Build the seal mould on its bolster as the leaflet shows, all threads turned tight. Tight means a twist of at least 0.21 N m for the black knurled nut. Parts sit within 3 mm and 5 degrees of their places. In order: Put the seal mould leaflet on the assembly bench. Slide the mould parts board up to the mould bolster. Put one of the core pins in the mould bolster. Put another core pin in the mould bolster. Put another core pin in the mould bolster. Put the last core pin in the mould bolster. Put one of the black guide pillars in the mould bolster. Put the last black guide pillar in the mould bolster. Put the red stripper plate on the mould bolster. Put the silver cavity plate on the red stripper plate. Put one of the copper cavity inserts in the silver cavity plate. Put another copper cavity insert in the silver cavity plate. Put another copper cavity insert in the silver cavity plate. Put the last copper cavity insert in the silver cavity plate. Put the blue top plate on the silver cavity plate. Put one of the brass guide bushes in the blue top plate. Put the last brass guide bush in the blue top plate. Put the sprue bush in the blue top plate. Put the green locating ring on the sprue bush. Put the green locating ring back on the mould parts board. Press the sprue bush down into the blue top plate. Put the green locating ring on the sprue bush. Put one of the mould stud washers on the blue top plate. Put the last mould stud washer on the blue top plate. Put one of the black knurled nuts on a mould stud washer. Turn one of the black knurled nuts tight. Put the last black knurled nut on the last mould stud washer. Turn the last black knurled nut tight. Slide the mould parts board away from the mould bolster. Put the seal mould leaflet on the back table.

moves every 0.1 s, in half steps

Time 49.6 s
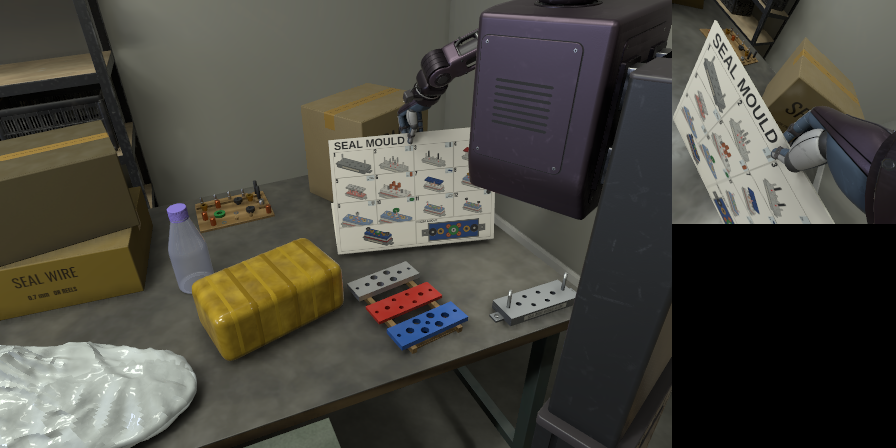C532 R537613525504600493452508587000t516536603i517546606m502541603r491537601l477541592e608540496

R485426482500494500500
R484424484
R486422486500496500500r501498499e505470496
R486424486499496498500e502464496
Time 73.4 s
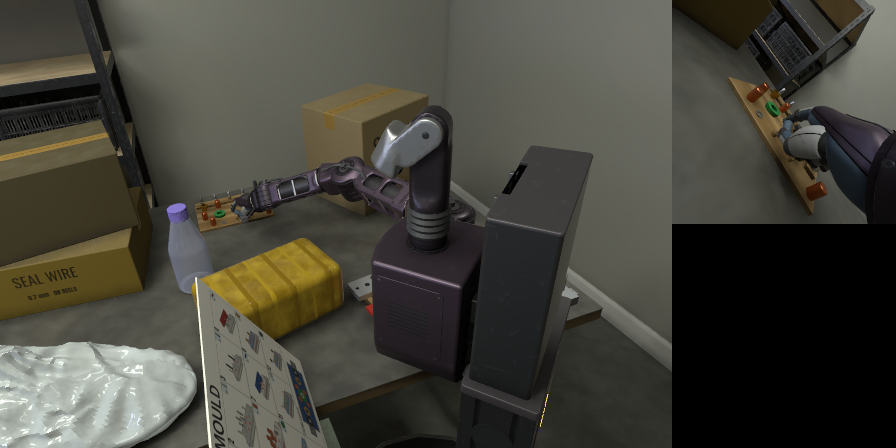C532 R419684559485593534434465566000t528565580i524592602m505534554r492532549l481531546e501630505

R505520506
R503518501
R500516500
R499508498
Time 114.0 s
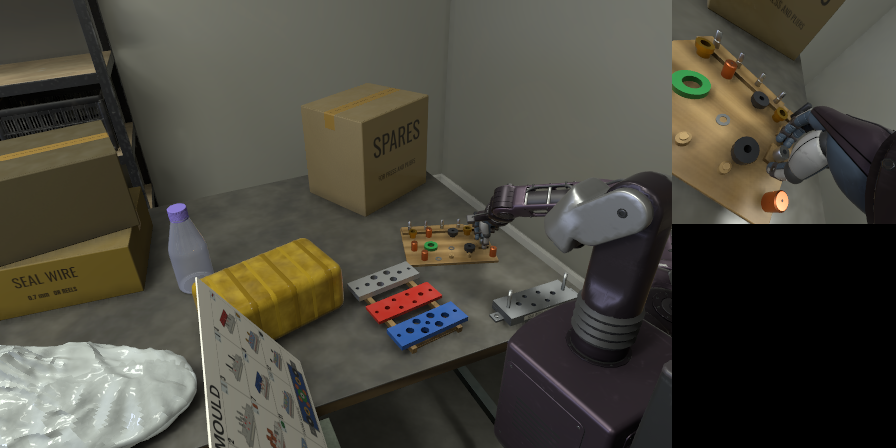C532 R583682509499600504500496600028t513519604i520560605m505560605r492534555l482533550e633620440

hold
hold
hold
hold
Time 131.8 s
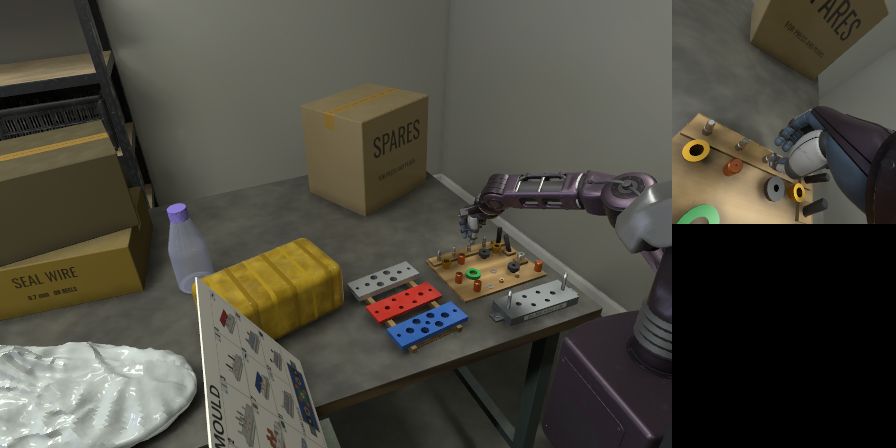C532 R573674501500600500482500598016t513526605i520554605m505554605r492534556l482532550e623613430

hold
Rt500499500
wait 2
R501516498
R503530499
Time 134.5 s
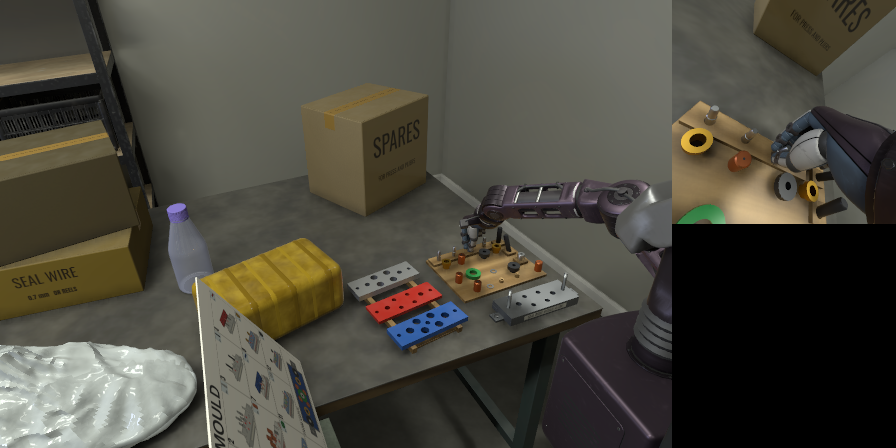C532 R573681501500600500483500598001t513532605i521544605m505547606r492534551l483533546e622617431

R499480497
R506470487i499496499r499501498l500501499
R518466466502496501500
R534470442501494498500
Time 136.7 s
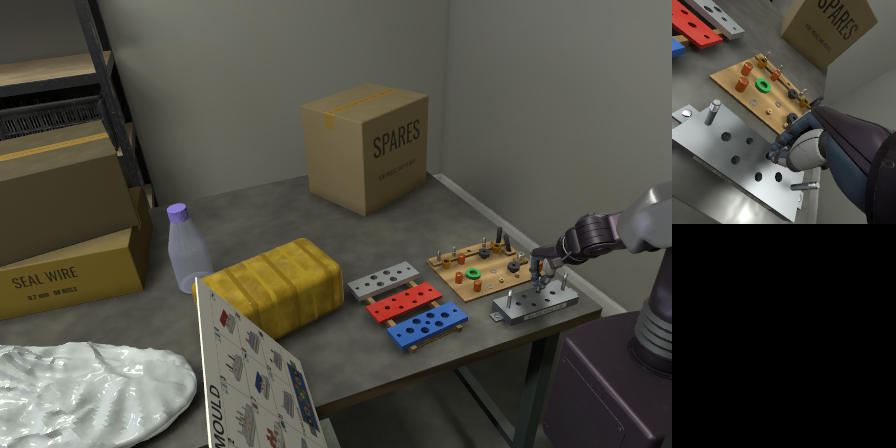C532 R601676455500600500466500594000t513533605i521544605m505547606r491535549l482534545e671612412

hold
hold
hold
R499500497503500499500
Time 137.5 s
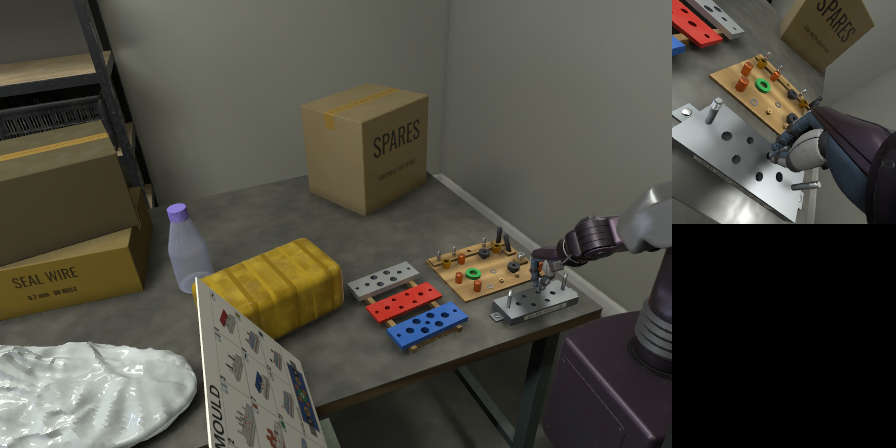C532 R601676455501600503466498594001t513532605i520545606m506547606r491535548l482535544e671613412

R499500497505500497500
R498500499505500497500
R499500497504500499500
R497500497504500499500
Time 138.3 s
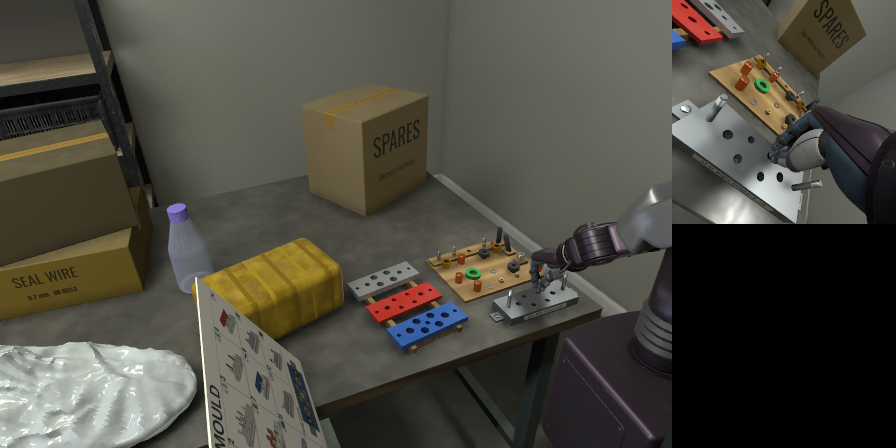C532 R601677455503600509466493594001t513532605i520545606m506547606r491535548l482535544e670614413

R497502497503500499500
R499506497
R498508499
hold
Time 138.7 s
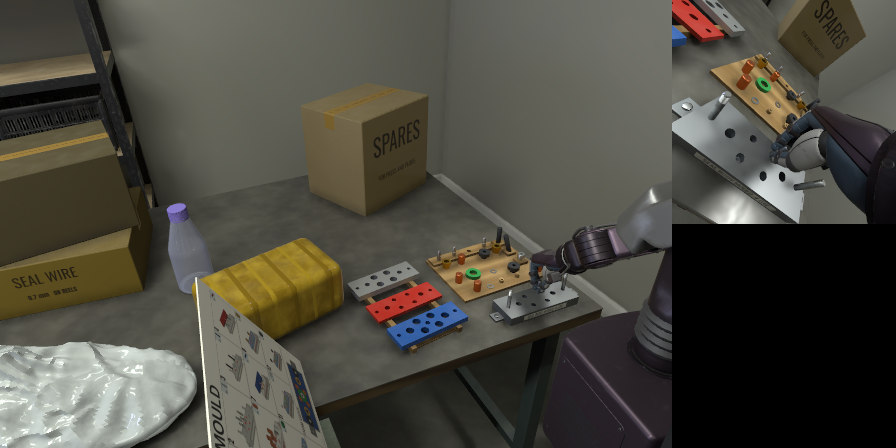C532 R601678455503599510466492594001t513532605i520545606m506547606r491535548l482535544e670615413

hold
hold
R499504497
R499508497
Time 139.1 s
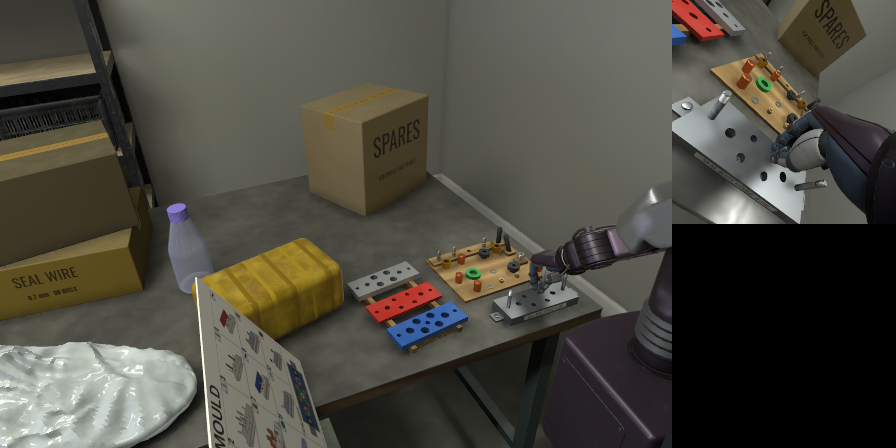C532 R601679455503599510466492594001t513532605i520545606m506547606r491535548l482535544e670615413

R498508499
R498506499
R498504499
hold
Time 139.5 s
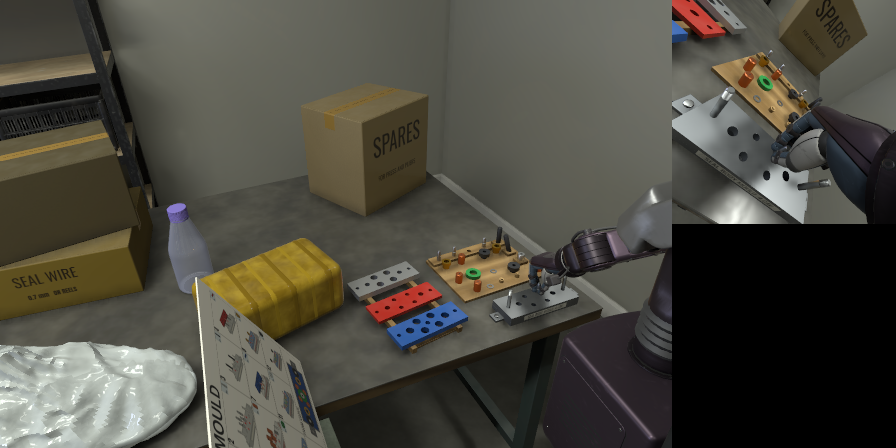C532 R601680455503599510466492594001t513532605i520545606m506547606r491535548l482535544e670616413

hold
Rt501504498i500498499m499496498
R500500500t501500500i500499500m500499500
Rt500498500i500502500m500502500
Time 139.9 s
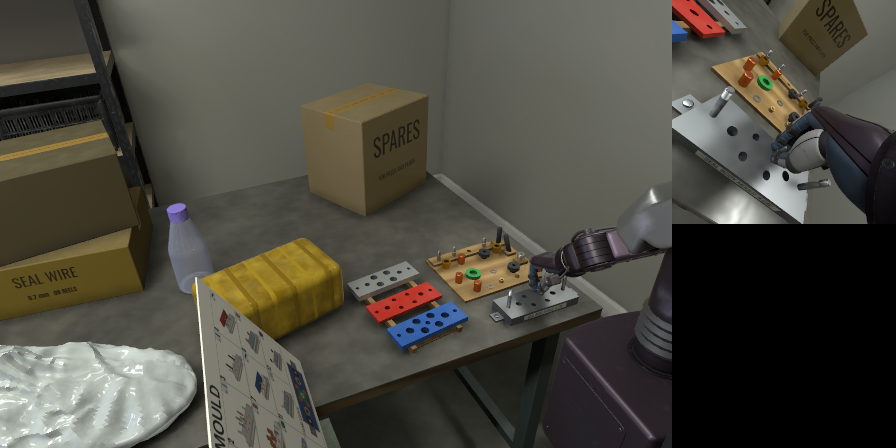C532 R601680455503599510466492594003t514532605i521546606m506548606r491535548l482535544e670616413

Rt500496500i500504500m501505500
Rt499493500i499509499m500507499r500500501l500500501
Rt499493500i499509499m500506499r500500503l500499503
Rt499493500i499504500m499501500
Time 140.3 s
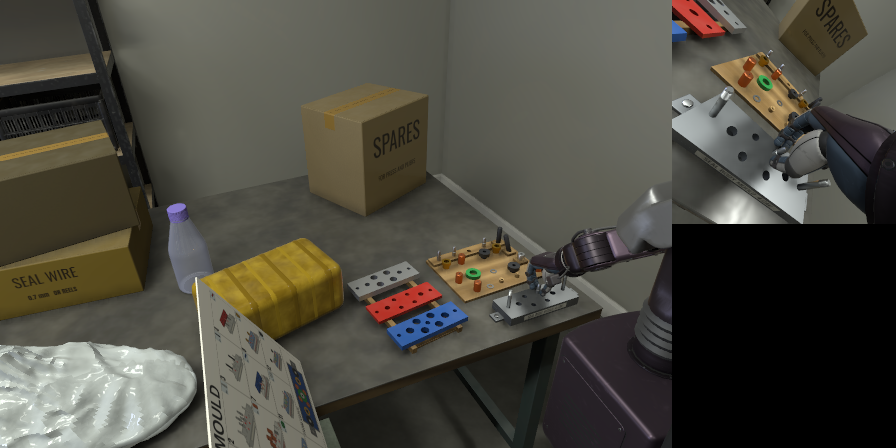C532 R601680455503599510466492594015t513527604i520554605m506555605r491535550l482534546e670616413

Rr500500503l501498504
hold
Rm500499500r500500502l501499502
Rl500500502
R498492499r500500502
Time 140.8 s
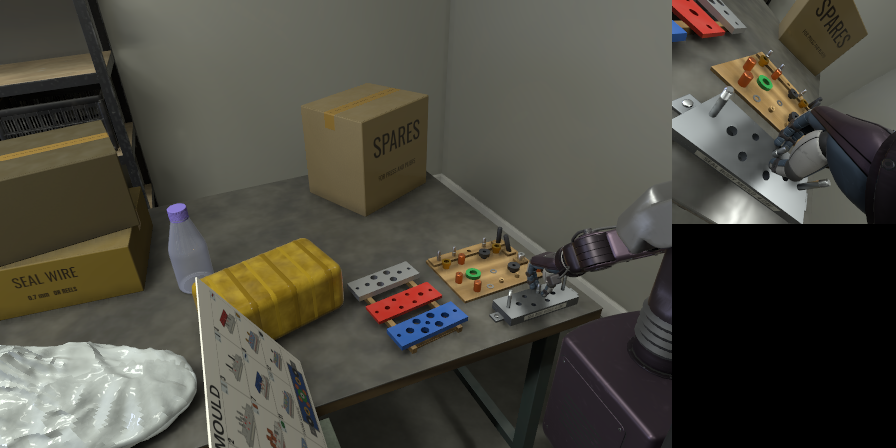C532 R601680455503599510466492594017t512524604i519553606m505553605r492535553l482533549e670616413

R497472503t500499501e499480496
R492456518t500501501r500499502e490470499
R482452549497502501500t500503500r500499501e476466509
R473464575495504503500t500502500
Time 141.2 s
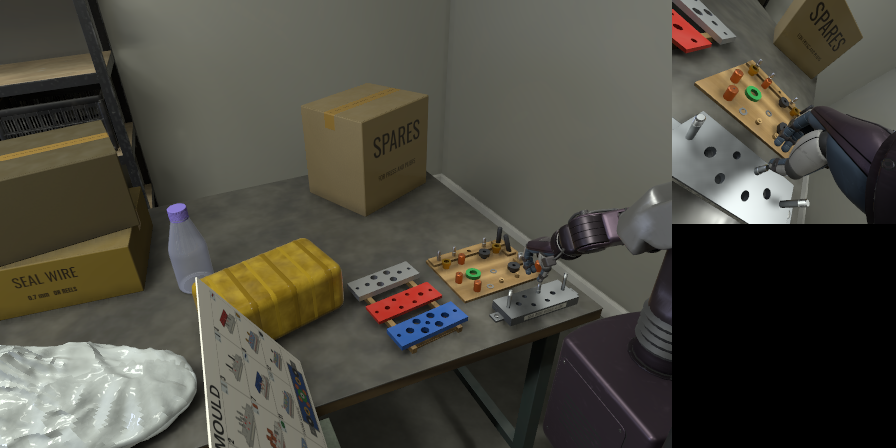C532 R598672462503600508467493594016t512525605i519553606m505553605r492534555l482533550e668611414

R467480592495506503500
R468496597496506501500m500501500
R467502599496506501500
R467504599497504503500t500499500i501501500e429508537
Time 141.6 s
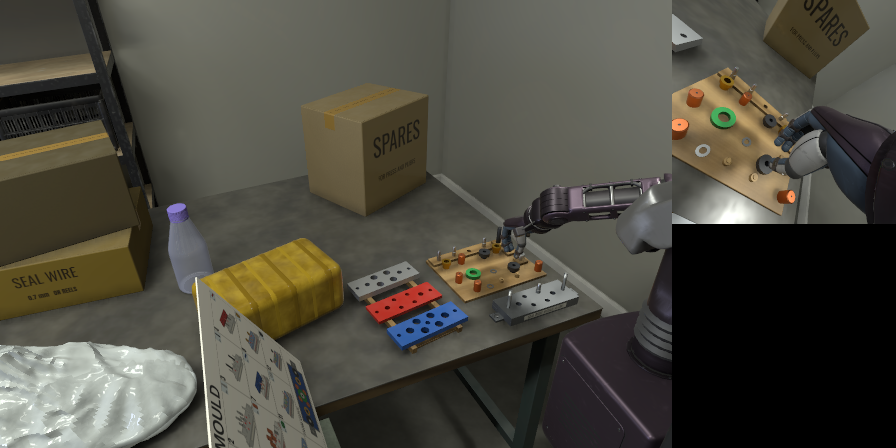C532 R592671482502600504470497595016t512525605i519553606m505554605r492534555l482533550e655610421

R467504599497504503500
R468504595497506501500m500501500
R471504585497506501500
R477506568497504501500
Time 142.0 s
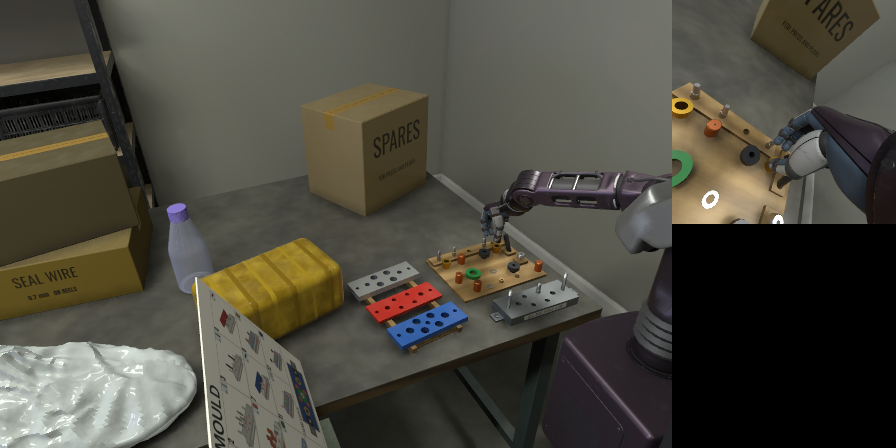C532 R585671500500600500474500596018t512524605i520554606m505555605r492534555l482533550e639614428

R485510544
R493512521
R497508509
hold
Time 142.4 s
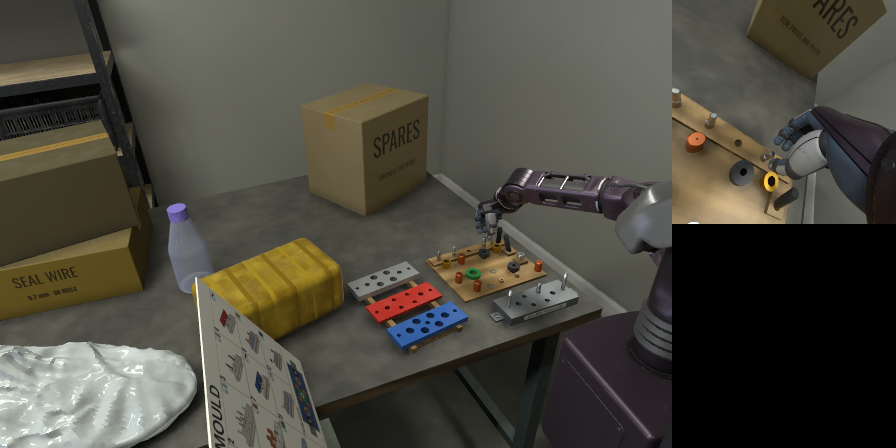C532 R584673505500600500474500597018t512524605i520554606m505555606r492534555l482533550e632619430

hold
R498500499
hold
hold
R499498497
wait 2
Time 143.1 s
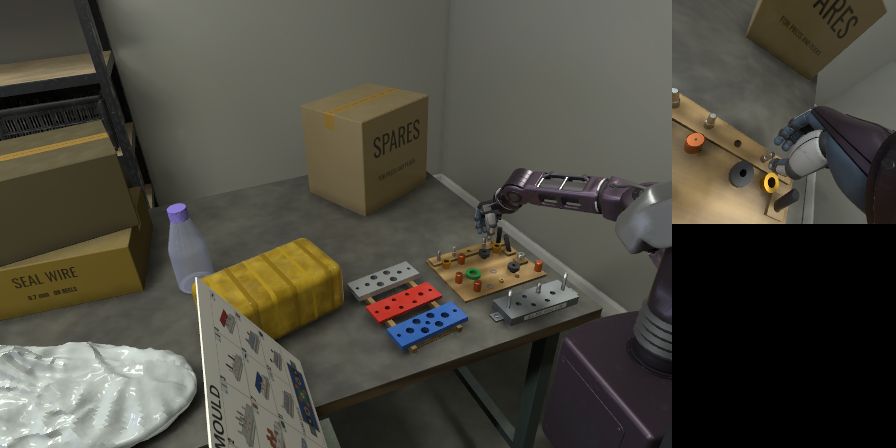C532 R584674505500600500474500597018t512524605i520554606m505555606r492534555l482533550e632619430

R499514497
R497530495
R497534495
R499528497
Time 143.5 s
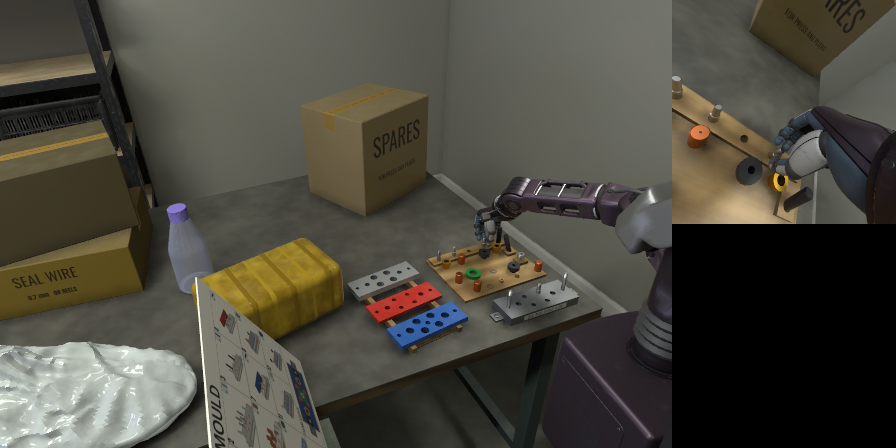C532 R584679505500600500474500597018t512524605i520554606m505555606r492534555l482533550e632621431

R498514499
R499506497
R499500497
hold
Rt500507500i500493500m500494500
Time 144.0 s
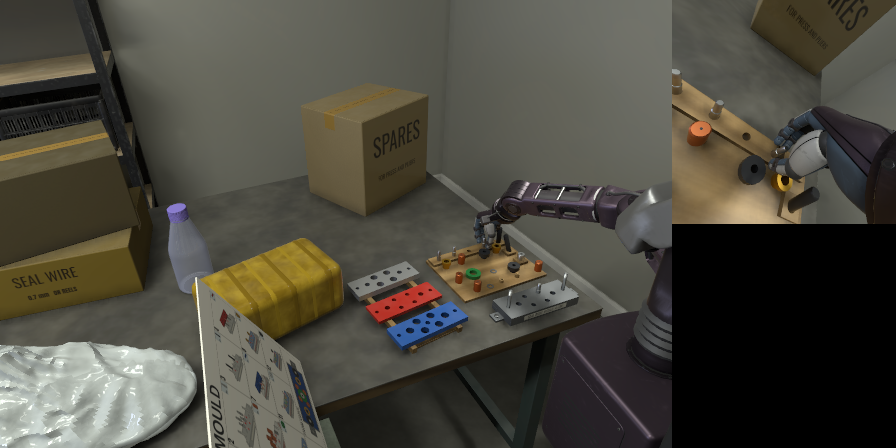C532 R584681505500600500474500597018t512524605i520554606m505555606r492534555l482533550e631623431

hold
Rt500507500i499493500m500494500
Rt500506499i499492499m500494499
Rt500501499i500496499m500494499
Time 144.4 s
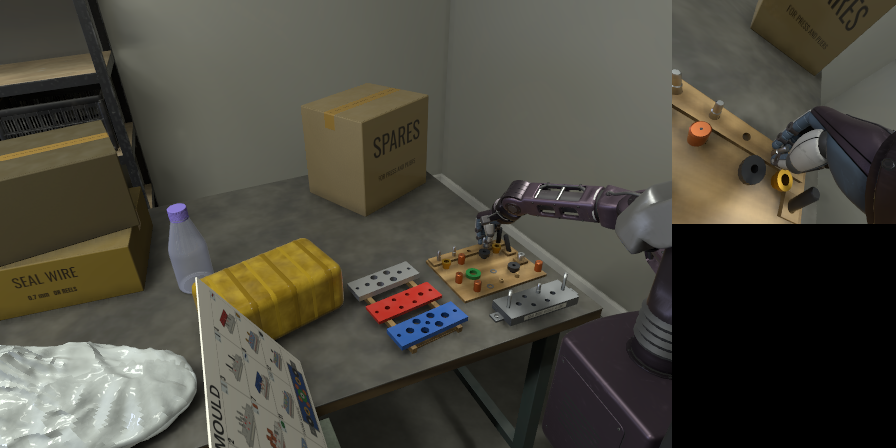C532 R584681505500600500474500597004t512530605i520547606m505548606r492534555l482533550e631623431

Rt501503499m500499499
Rt501509498i499497499m500498499r500500499l500500499
Rt501511497i499497499r500500497l501500498
Rt501508498
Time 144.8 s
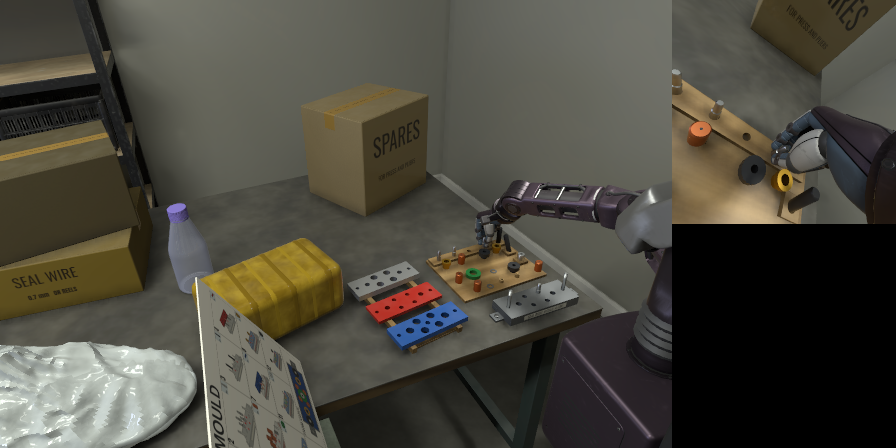C532 R584681505500600500474500597002t512532605i521546606m506547606r492534554l482533549e631623431

Rt501506498i499495498l501500498
R499492497m499497498r500500498l500500498
R499480497e497486501
R501470485e512472496
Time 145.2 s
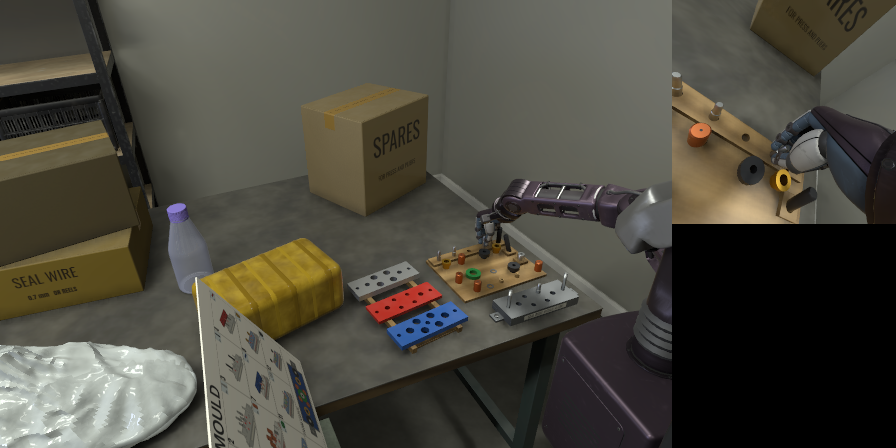C532 R584679505500600500474500597002t512532605i521545606m505547605r492534551l482533547e631621431

R504464461500498500500
R510470432t501507498i498497499r500501499l500501499
R515482406500496500500
R516492389500494500500t502508498i498496499r500501498l500501499e575464470
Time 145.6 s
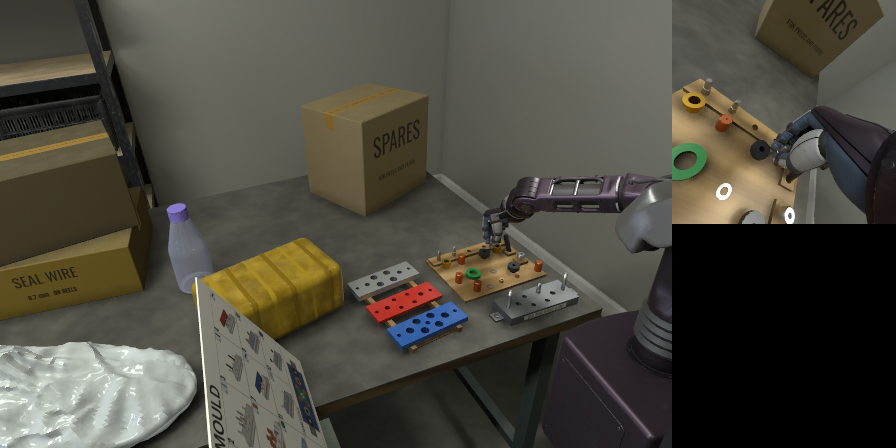C532 R586674493500600501473499596001t512532605i520545606m505547605r492535551l482534546e642613427

R517496386498494499500i499495498m500496498l500501499e572470467
R518496384498494499500e566480467
R515494385r500500499l500500499e559484467
R516496389498494499500
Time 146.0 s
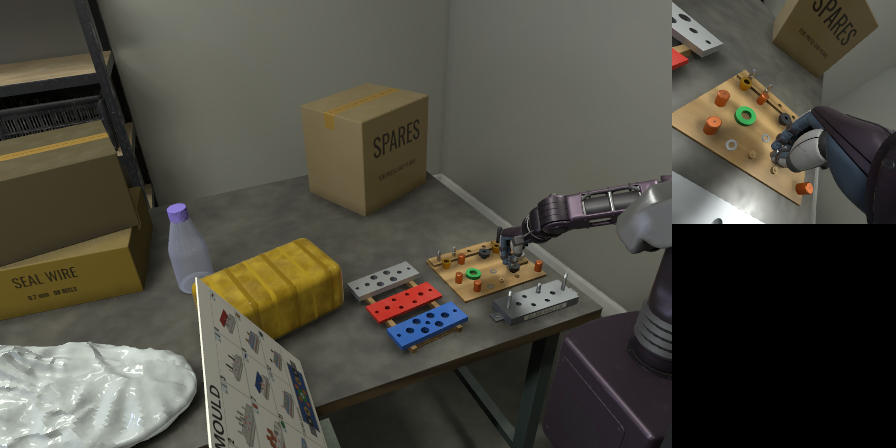C532 R590673469500600501469499595001t512533605i521545605m505547605r492535549l482535545e656608420

R515500398498494499500
R510508419
R504518449498498499500
R502520475
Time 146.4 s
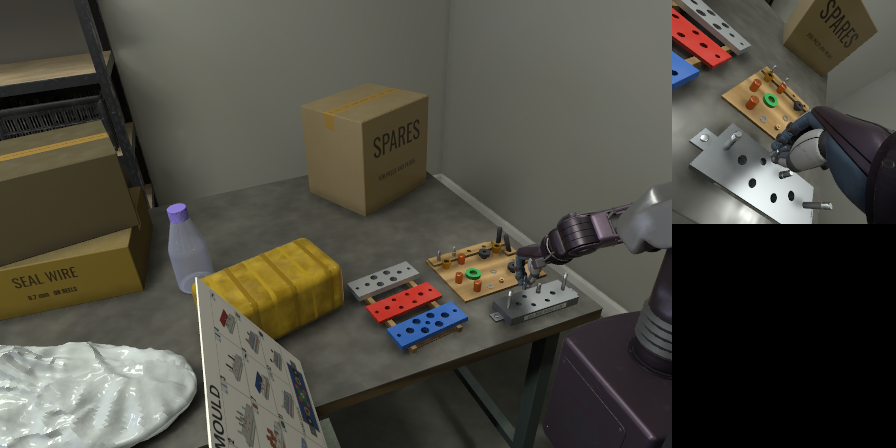C532 R592674453500600501466499594001t512533605i521545605m505547605r492535549l482534544e663609417

R501512490
hold
hold
hold
Rt500508497
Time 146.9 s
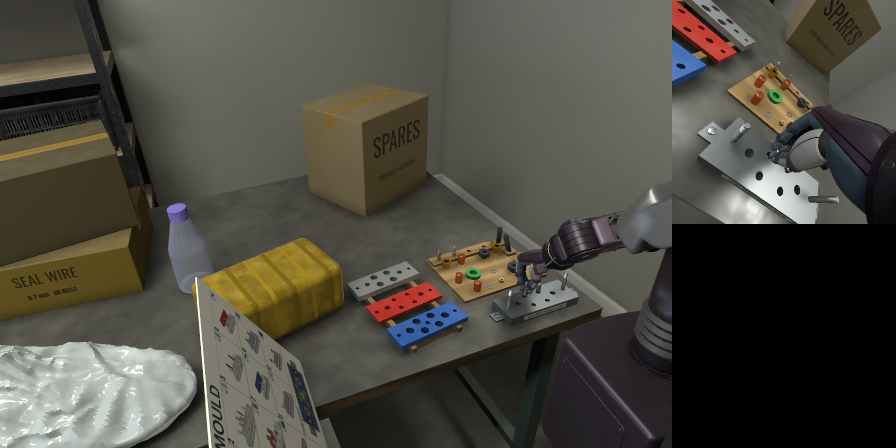C532 R593676452500600500466500594001t512533605i521545605m505547605r492535549l482534544e664610417

hold
hold
hold
Rt501506498m501497499
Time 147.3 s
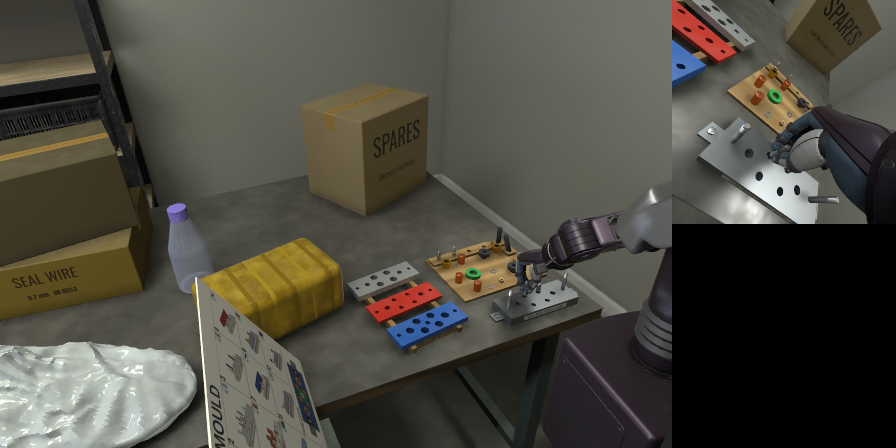C532 R592676452500600500466500594000t512533604i521545605m505547605r492535549l482534544e664610417

Rt501505498i498497499
R499500497502500501500m500498499r500500501
R499500497504500501500i499497499l501500501
R499500497506500502500
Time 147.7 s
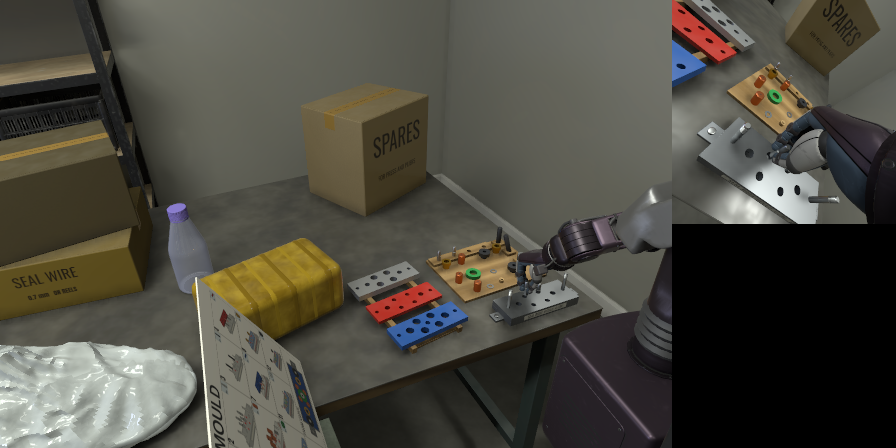C532 R592676452500600501466499594002t512532604i520545606m505548605r492535549l482534544e664611416

R497500497506500502500
R497502497506500502500m500496499
Ri498496499
R499502496504500501500
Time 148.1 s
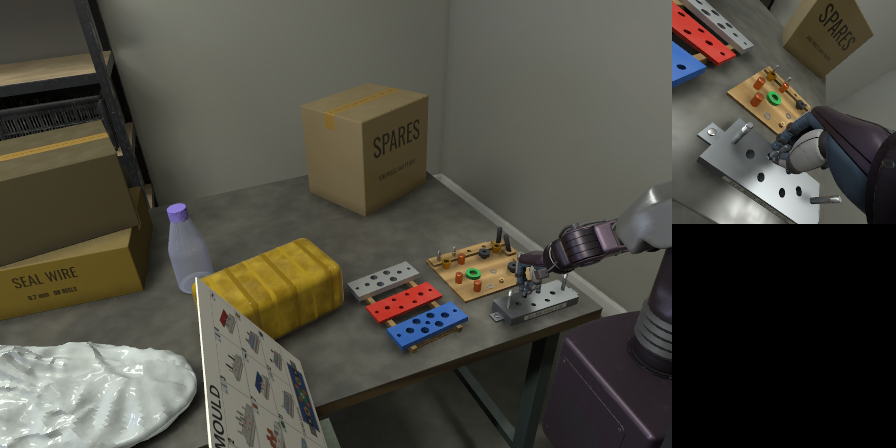C532 R592676452499600505466495594001t512533604i520545606m505547605r492535550l482534545e665612416

R499500496504500501500
R499502497503500503500
R499502497504500501500
R499506497
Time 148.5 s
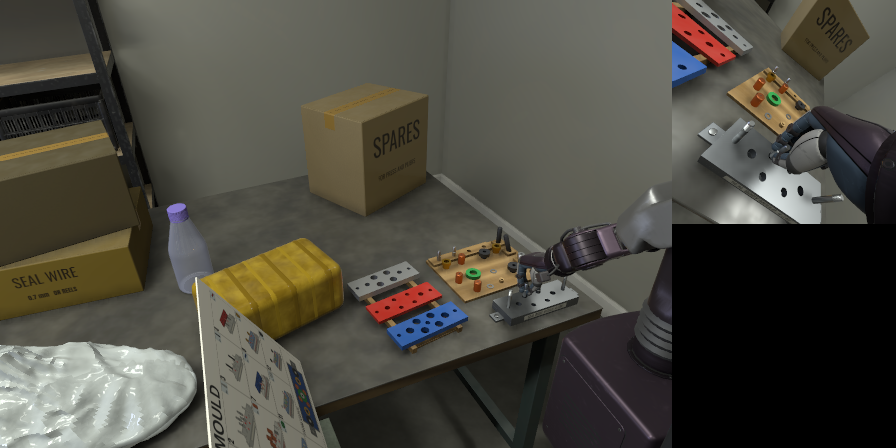C532 R592677451497600507466492594001t512532604i520545606m505547605r492535550l482534545e665613416

R499508497t501507498i499496498
R498506499r500500499l500500499
Re500496500
Ri499495498m500496498
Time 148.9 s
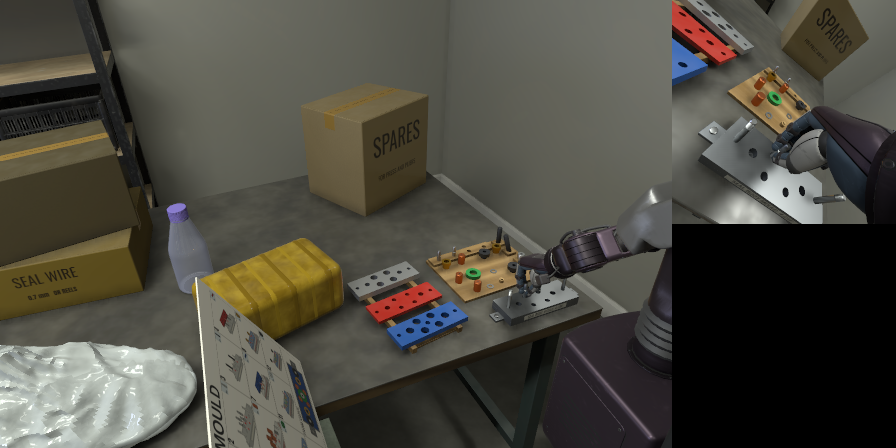C532 R592678451497600508466492594001t512533604i520545605m505547605r492535549l482534544e665613416

hold
hold
R499494497
R499488497
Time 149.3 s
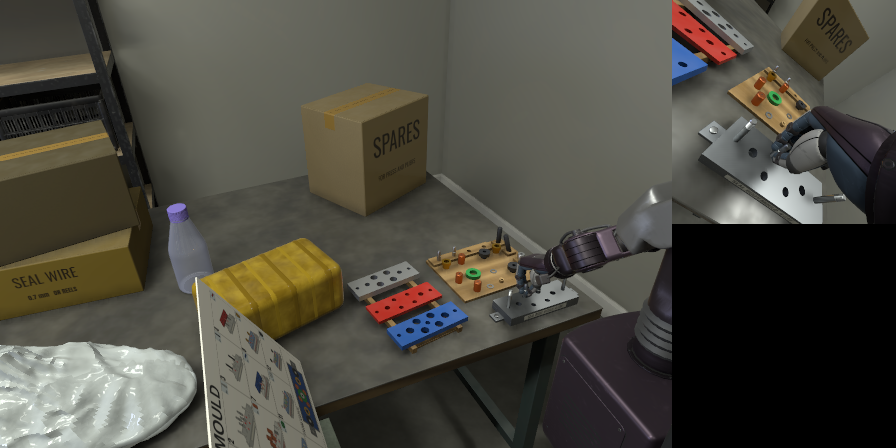C532 R592678451497600508466492594001t512533604i520544605m505547605r492535549l482534544e665613416

R498488499
hold
hold
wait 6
R499500497502500501500
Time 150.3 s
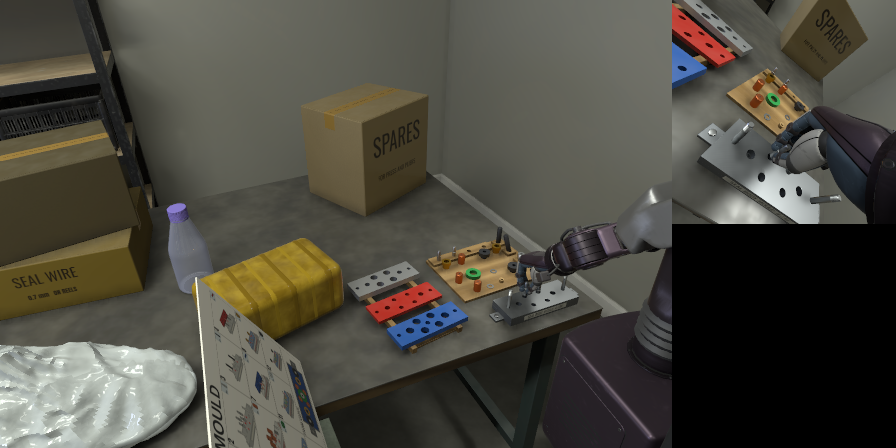C532 R592676451497600508466492594001t512533604i520544605m505547605r492535549l482534544e665612416

R499500497503500503500
R498500499503500503500
R498502499504500501500
R499502497504500501500
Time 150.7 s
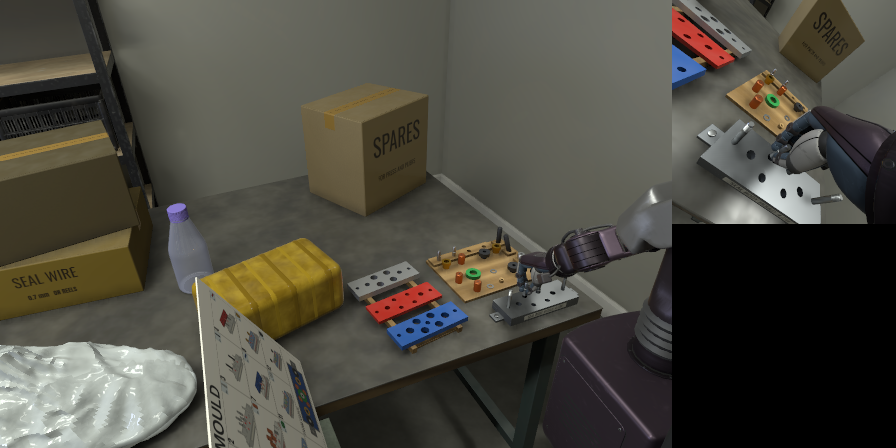C532 R592676451496599510466489594001t512533604i520544605m505547605r492535549l482534544e666613416

R499502497506500502500
R501502498
R500504500
R498506499
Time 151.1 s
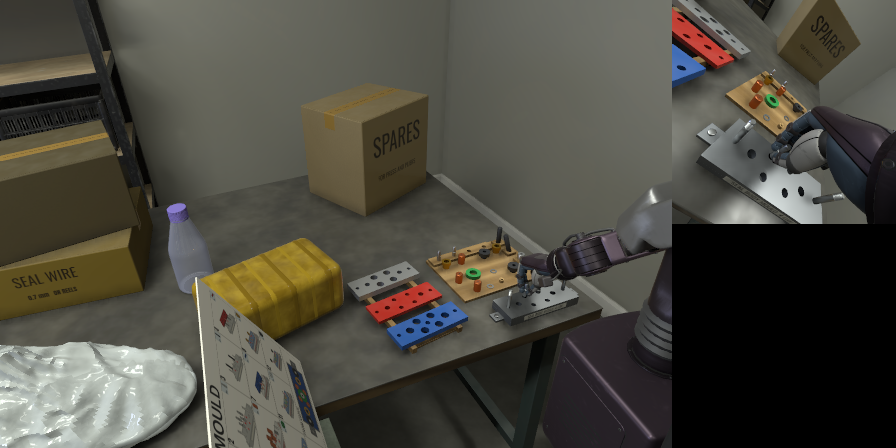C532 R592677451495599512466487593001t512533604i520544605m505547605r492535549l482534544e666614416

R498508499
hold
hold
hold
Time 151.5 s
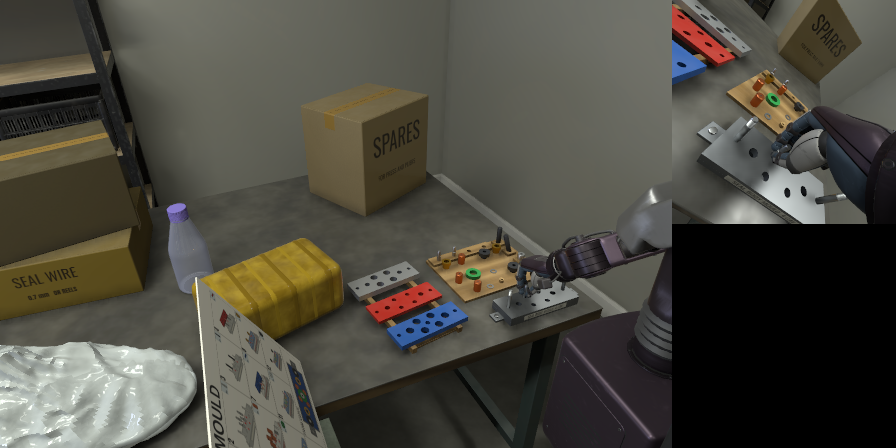C532 R592678451495599512466487593001t512533604i520544605m505547605r492535549l482534544e666615416

R499504497
R499508497
R499508497
R498508499
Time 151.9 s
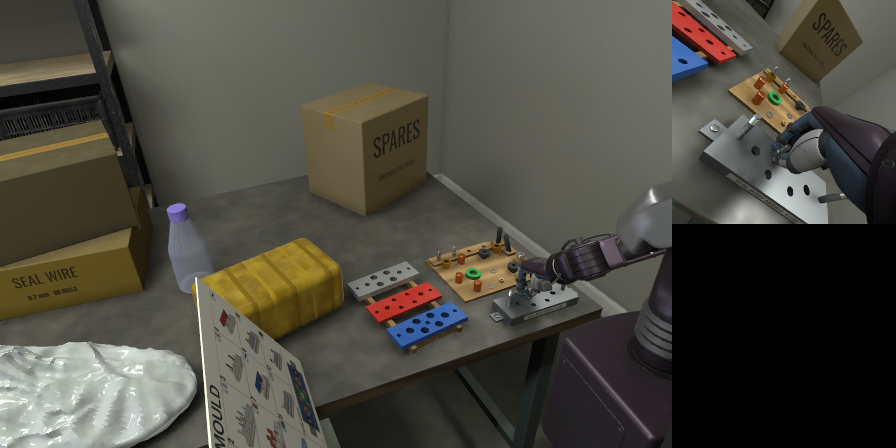C532 R592680451495599512466487593001t512533604i520544605m505547605r492535549l482534544e666616416

hold
hold
hold
R498502499t501503499i499498499m500498499
